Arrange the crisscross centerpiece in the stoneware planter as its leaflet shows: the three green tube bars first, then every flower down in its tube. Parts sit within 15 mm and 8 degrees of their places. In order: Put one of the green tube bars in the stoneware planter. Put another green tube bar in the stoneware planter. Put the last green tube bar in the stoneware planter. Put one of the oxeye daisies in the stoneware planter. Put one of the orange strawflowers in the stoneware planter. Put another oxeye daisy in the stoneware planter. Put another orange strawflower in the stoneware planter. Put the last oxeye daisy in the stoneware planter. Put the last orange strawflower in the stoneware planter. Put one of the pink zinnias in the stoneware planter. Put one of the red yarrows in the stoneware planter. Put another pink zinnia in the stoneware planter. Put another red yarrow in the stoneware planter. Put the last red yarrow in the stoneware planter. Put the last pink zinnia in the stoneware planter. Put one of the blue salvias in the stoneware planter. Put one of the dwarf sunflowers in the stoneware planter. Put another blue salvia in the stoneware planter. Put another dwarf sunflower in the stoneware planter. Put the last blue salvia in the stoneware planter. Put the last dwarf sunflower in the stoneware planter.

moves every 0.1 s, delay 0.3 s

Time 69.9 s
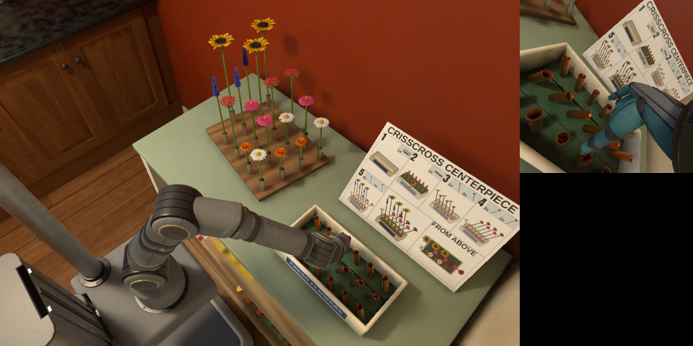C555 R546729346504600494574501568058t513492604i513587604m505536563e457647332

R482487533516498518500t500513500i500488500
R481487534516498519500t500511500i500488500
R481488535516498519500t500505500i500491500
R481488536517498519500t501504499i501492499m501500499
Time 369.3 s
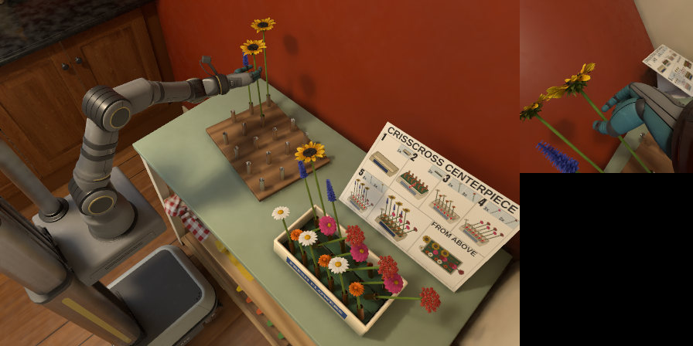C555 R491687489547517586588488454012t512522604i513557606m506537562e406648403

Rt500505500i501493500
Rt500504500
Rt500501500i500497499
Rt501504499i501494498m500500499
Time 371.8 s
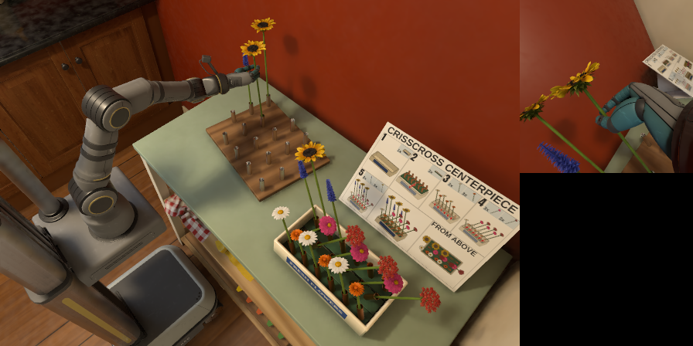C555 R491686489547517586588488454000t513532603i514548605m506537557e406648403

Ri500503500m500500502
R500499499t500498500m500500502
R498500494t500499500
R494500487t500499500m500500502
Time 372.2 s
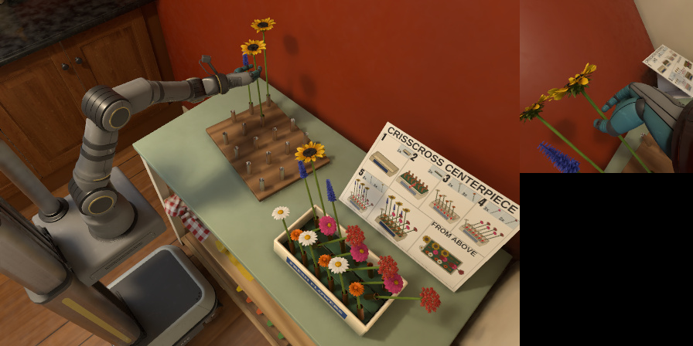C555 R491686489547517586588488454010t513524604i513556605m506537559e406648403

R491500480
R488500477
R488500477
R489500479
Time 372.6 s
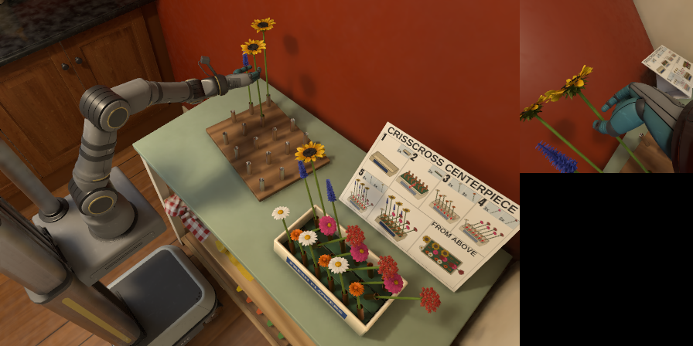C555 R490686487547517586588488454011t513523604i513556605m506537561e406647402

R493500485
hold
hold
hold
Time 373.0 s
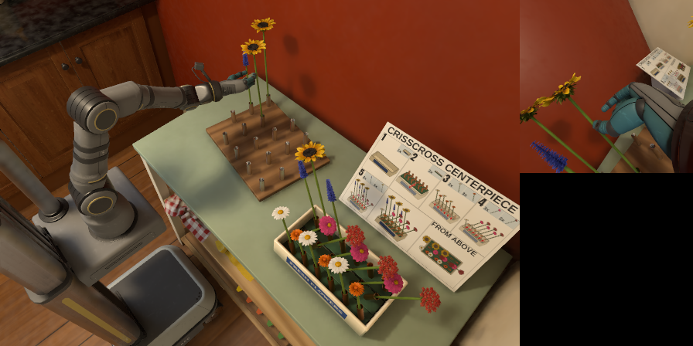C555 R486686480547517586588488454011t513523604i513556605m506537562e401644398

hold
R504500507
R508500514
R512501520
R513501522
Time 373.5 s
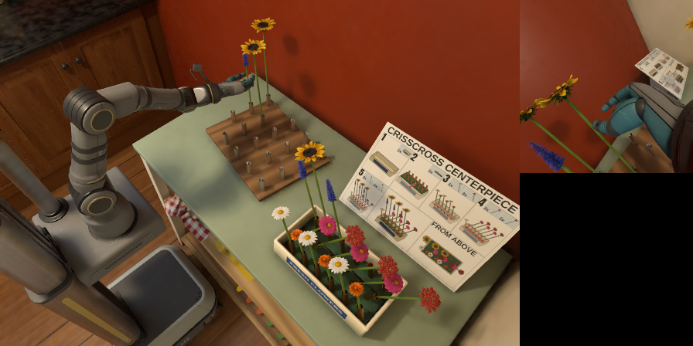C555 R485686479547517586588488454011t513523604i513556605m506537562e400644397

R512500520
R510500519
R507500513
hold
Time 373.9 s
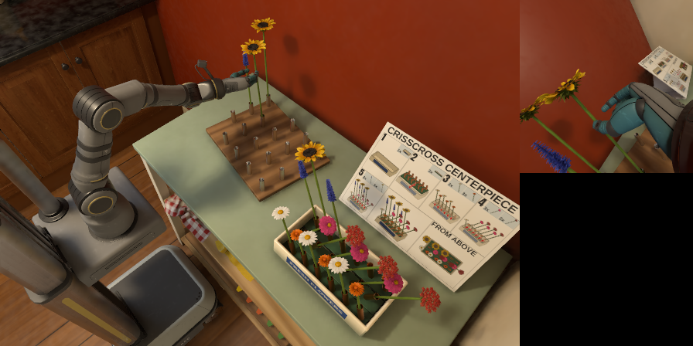C555 R489687485548517586588488454011t513523604i513556605m506537562e403646400

hold
Rt500503500i500499500
Rt500505500i500497500
hold
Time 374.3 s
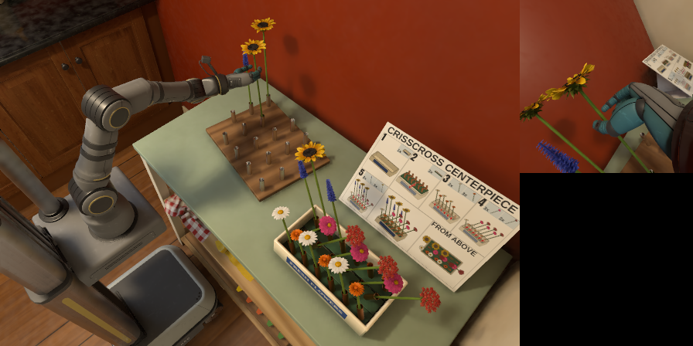C555 R491687489547517586588488454011t513523604i513556605m506537562e406648403

Rt500504500i500497500
Rt500504500i500497500
Rt500504500i500497500
Ri500496500
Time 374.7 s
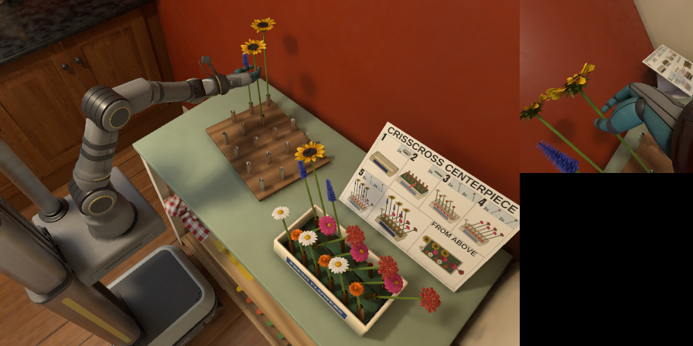C555 R491687489547517586588488454005t513527604i513554605m506537562e406648403

Rt500502500i500496500
Ri500496500
Rt500504499i501497499
R501499500m500500498
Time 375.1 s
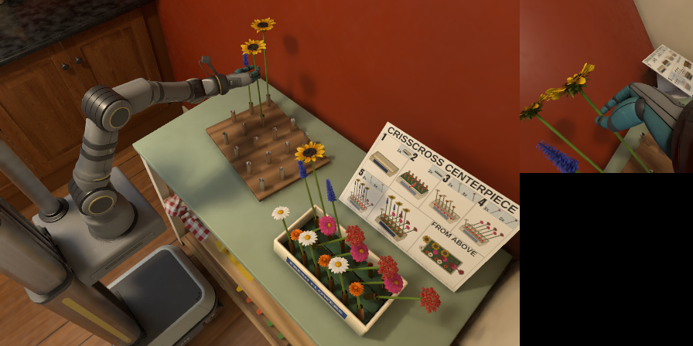C555 R491687489547517586588488454000t513531604i513550605m506537562e406648403

R500495500t500505499i500497499m500500497
R500491500i500497499
R499487500m500500497
R499486501t500503499
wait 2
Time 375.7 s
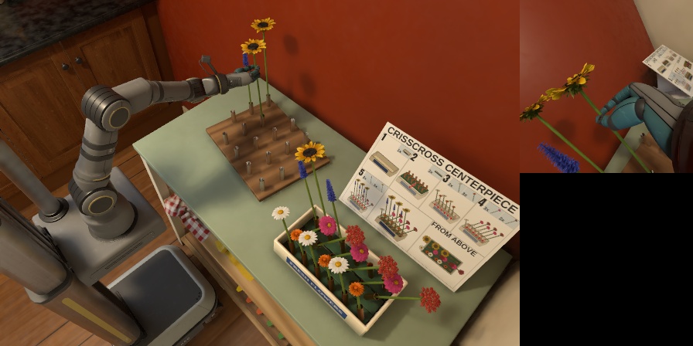C555 R491686489547517586588488454000t513533604i513548605m506537560e406648403

hold
R501499499
hold
hold
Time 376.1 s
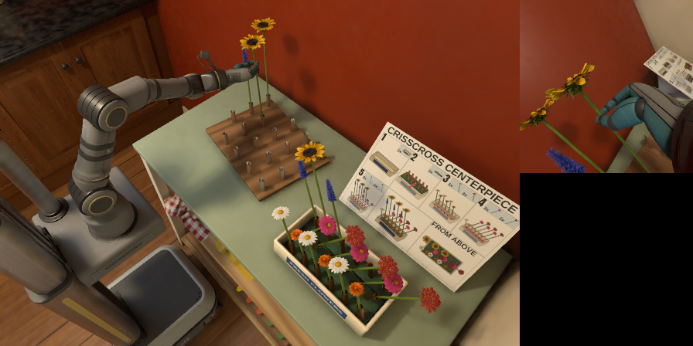C555 R490682489547517586588488454000t513533604i513548605m506537558e405647402

hold
R500490501
R498479502
R497466502
R496460502
R498462501
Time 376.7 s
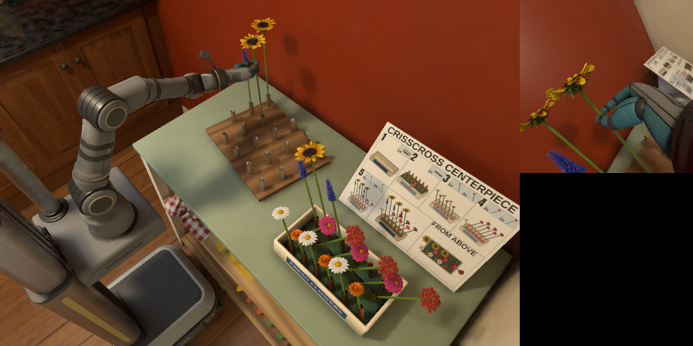C555 R490682489547517586588488454000t513533604i513548605m506537558e405647402

R501469499500501500500
R510477490499503499500
R520481479499506498500
R531483466498509496500
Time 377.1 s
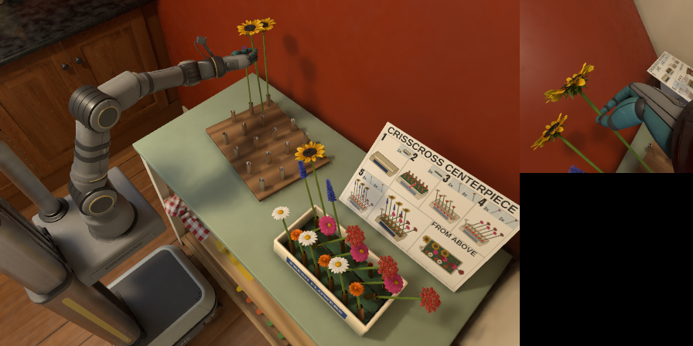C555 R489670490548517586588488454000t513533604i513548605m506537558e401645400

R539484457498511495500
R545484452498512495500
R548485450498513495500
R548486450498513494500
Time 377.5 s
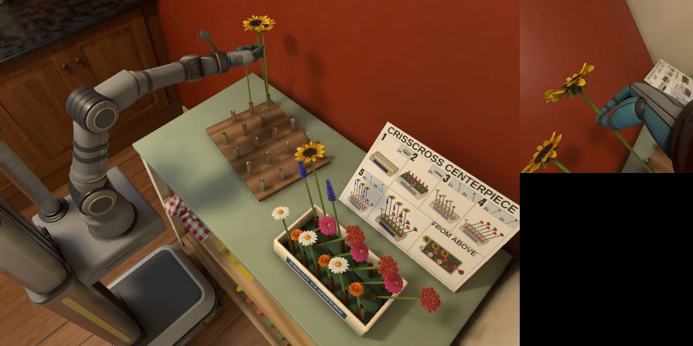C555 R496663483553517583585485449000t513533604i513548605m506537558e401644398

R548487449498513494500
R548488448498513494500
R547488448498513494500
R546488447498513494500
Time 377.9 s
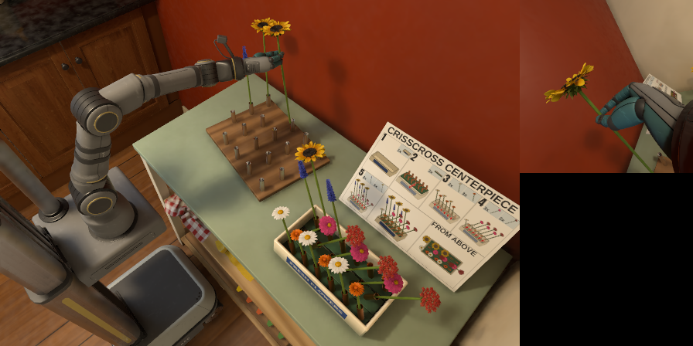C555 R511659468565516574576479438000t513533604i513548605m506537558e403645397

R544489446498513495500
R541490443498512495500
R539491441498511495500
R534492438498510495500t501504499
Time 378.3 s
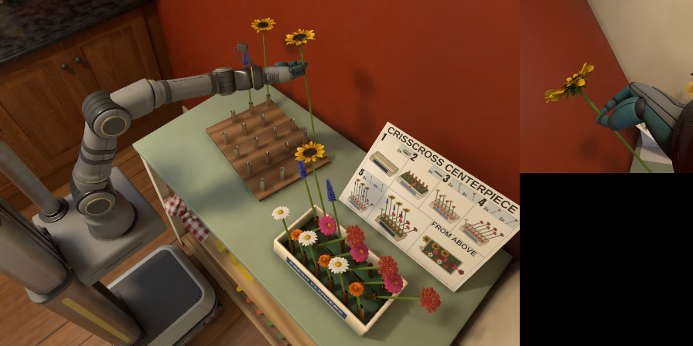C555 R526655451576513564565473429000t513533604i513548605m506537558e408647397

R530492436499509496500
R524494433499508496500
R518496431499507497500
R509498430499505498500
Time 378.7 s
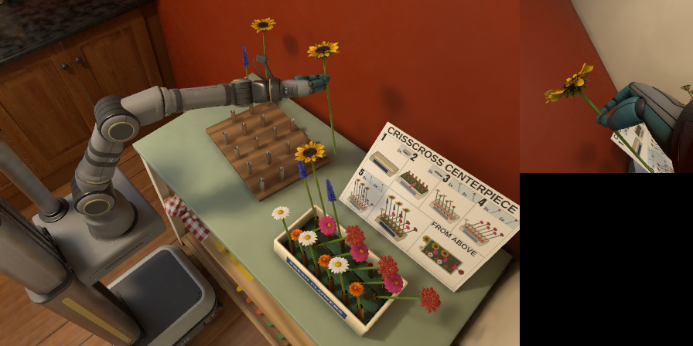C555 R538652432583510555555468422000t513533604i513548605m506537558e413649396

R502500429
R495502428500502499500
R491504429
R490506430
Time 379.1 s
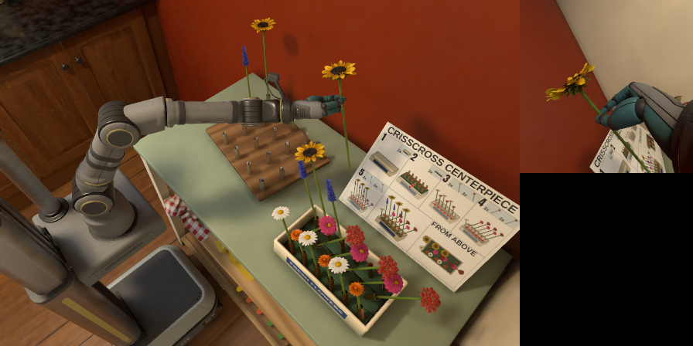C555 R544651410587508548548466419000t513533604i513548605m506537558e416649391

R490507434
R493510445
R495511458
R498509475
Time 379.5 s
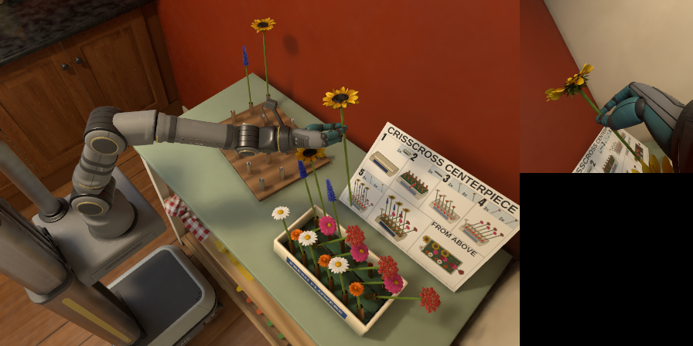C555 R541652388588507547546466418000t513533604i513548605m506537558e412647384

hold
hold
hold
hold
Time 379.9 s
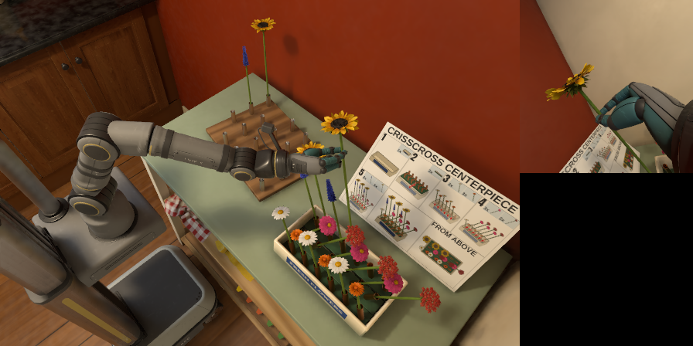C555 R540655375588507547547466418000t513533604i513548605m506537558e411646379

R502506498
R504514496499499500500
R506522494499498500500
R508525493
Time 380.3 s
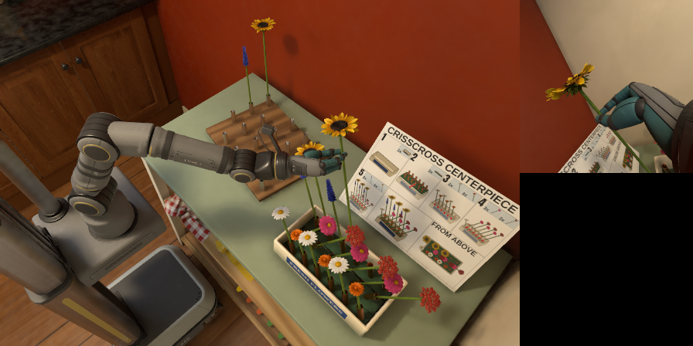C555 R540655374588507547547466418000t513533604i513548605m506537558e411646379

R508527493500498499500
R508527492500498499500
R508528492
R508527493499498500500
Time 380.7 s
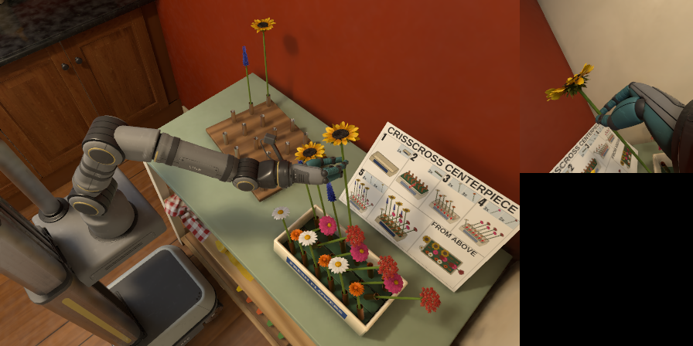C555 R542662372587507549548465419000t513533604i513548605m506537558e413647378

R507524494
R506520495499498500500
R504515496500499500500e508507492
R503511497
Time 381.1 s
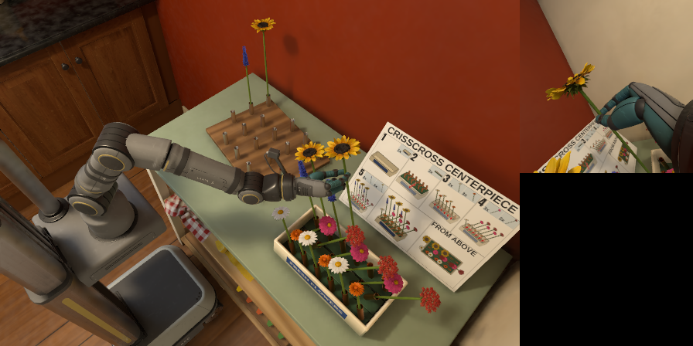C555 R544670370586507550549464421000t513533604i513548605m506537558e418650376

R502507498
hold
hold
hold
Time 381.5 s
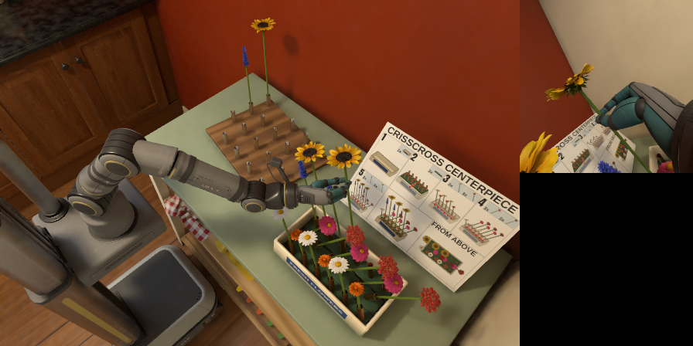C555 R545675368586507551550464421000t513533604i513548605m506537558e421653374

R501504499
R501509498499500501500
R502513497
R503514497
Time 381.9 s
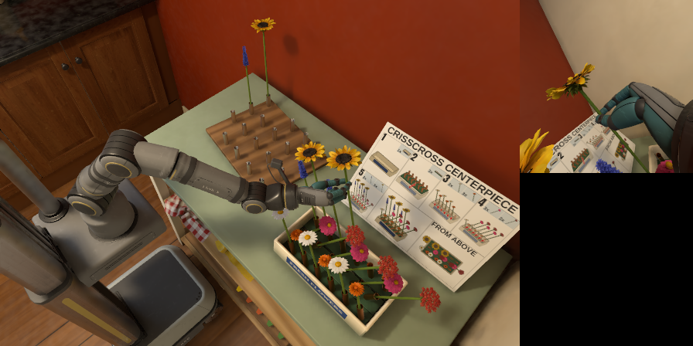C555 R546676368586507551550464421000t513533604i513548605m506537558e422653373

R504515496
R505516496
R505519495
R505520495
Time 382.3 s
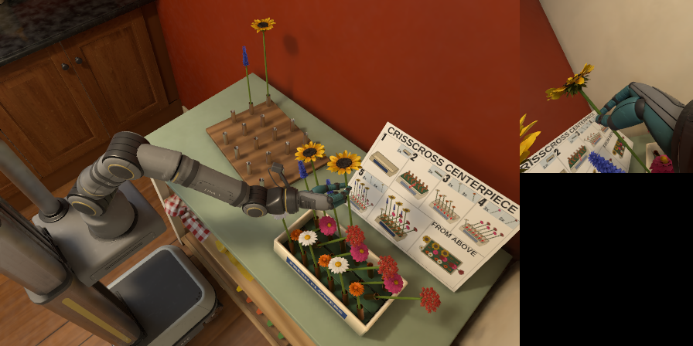C555 R546680367586508551550464421000t513533604i513548605m506537558e423654373

R505520495
R505518495
R504514497
hold
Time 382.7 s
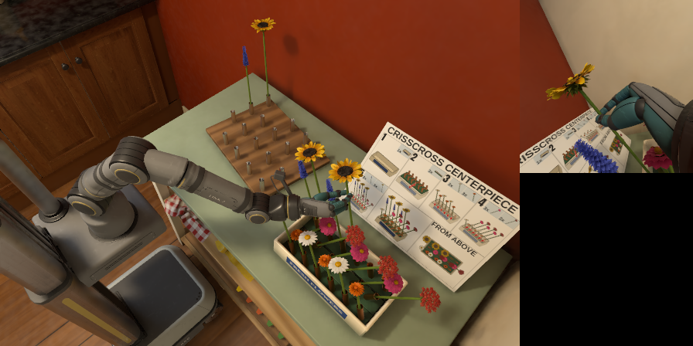C555 R548686366586508551550464421000t513533604i513548605m506537558e426657371

hold
hold
hold
hold
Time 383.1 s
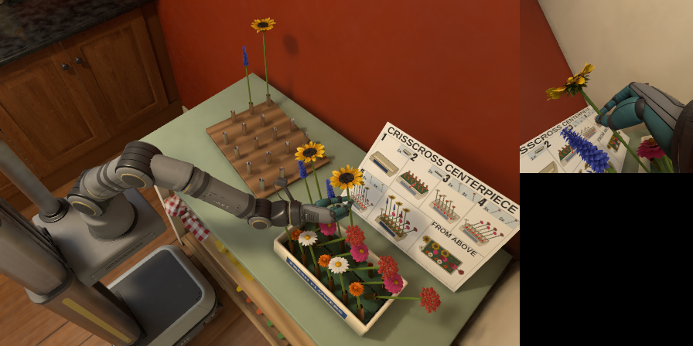C555 R549690365586508551550464421000t513533604i513548605m506537558e428660371

hold
R500499501
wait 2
Rt500502500i500499500
Rt501500500i500499500
Rt500499500i500501500
Rt500498500i500502500
Rt500498500i500503500
Rt500497500i500503500
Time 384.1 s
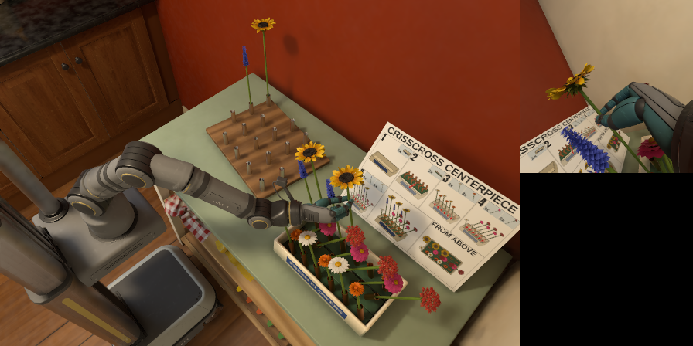C555 R549690365586508551550464421000t513533605i513549605m506537558e428660371

Rt500496500
hold
hold
hold
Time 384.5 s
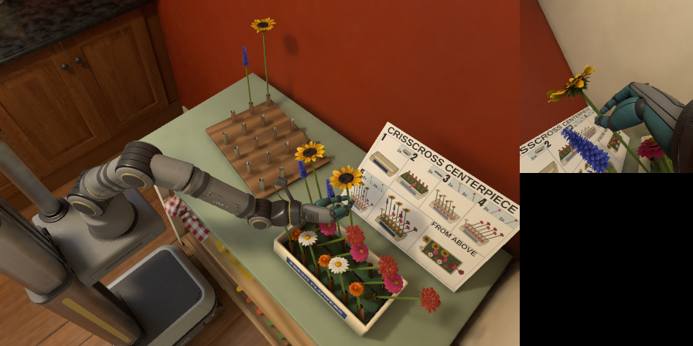C555 R549690365586508551550464421001t513530605i513551605m506537558e428660371

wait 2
R496500498
R489500493
R480501487
R473501483
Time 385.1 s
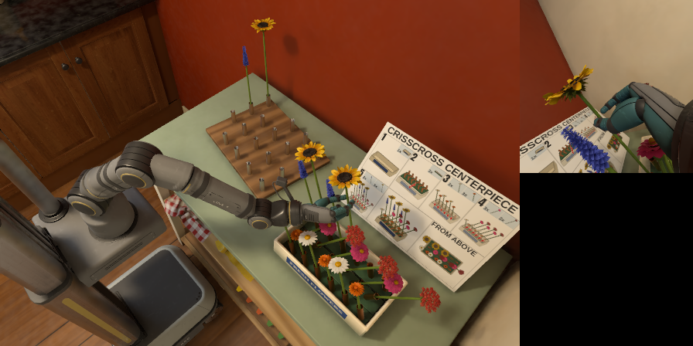C555 R549690365586508551550464421005t513527605i513552605m506537558e428660371

R473496482t500496500i499503500m500500501
R477488486m500500502
R481473487
R481456488m500500502
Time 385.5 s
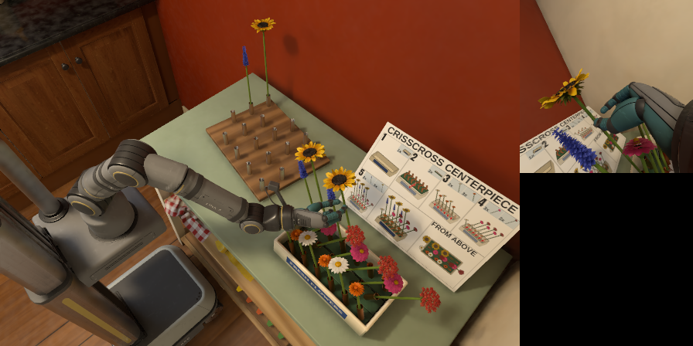C555 R543690361586508551550464421005t513527605i513553605m506537558e426657370

R479443487i500501500
R477438486m499500502
R478443493
R479455503
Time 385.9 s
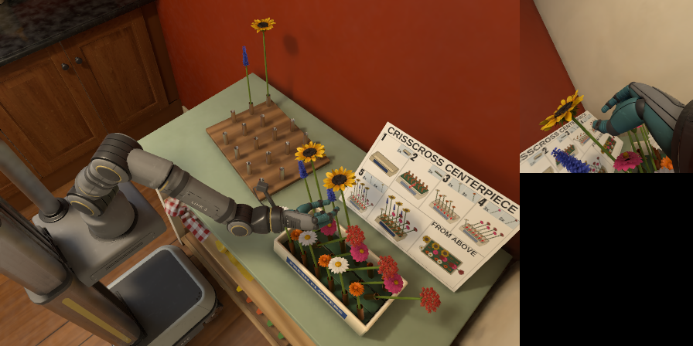C555 R536681356586508551550464421010t513523605i512555605m506537560e419652369

R480469520m500500501
R479482538
R477492554
R475497565
